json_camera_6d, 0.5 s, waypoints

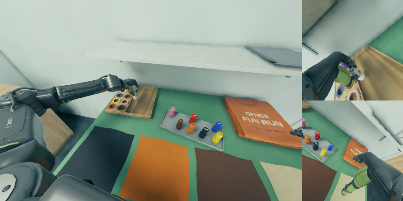R 441 138 274, 0 74 67, 31 -64 71, 96, tips 15 -12 123, 21 106 124, 4 106 125, -13 107 122, -28 104 102. L -111 -57 679, 11 53 84, -33 82 -48, 20, tips 15 -27 124, 23 -60 125, 6 -62 125, -10 -43 56, -22 -42 51. Base. Head 18 42. Camera 510, 0 -74 -67
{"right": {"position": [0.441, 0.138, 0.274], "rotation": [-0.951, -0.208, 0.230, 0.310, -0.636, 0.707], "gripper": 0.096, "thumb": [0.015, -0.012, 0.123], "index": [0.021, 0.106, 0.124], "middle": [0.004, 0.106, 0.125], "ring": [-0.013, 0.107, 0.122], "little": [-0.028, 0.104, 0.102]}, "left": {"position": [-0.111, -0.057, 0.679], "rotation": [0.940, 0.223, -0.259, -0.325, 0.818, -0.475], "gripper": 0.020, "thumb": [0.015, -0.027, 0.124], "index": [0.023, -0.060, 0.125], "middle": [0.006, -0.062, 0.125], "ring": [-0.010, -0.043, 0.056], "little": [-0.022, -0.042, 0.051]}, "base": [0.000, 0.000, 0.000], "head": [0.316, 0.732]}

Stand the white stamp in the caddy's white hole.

{"right": {"position": [0.441, 0.138, 0.274], "rotation": [-0.951, -0.208, 0.230, 0.311, -0.635, 0.707], "gripper": 0.096, "thumb": [0.015, -0.012, 0.123], "index": [0.021, 0.106, 0.124], "middle": [0.004, 0.106, 0.125], "ring": [-0.013, 0.107, 0.122], "little": [-0.028, 0.104, 0.102]}, "left": {"position": [-0.188, -0.105, 0.734], "rotation": [0.978, 0.135, -0.162, -0.201, 0.829, -0.522], "gripper": 0.006, "thumb": [0.016, -0.042, 0.120], "index": [0.022, -0.055, 0.123], "middle": [0.006, -0.054, 0.122], "ring": [-0.010, -0.043, 0.056], "little": [-0.022, -0.042, 0.051]}, "base": [0.000, 0.000, 0.000], "head": [0.315, 0.732]}
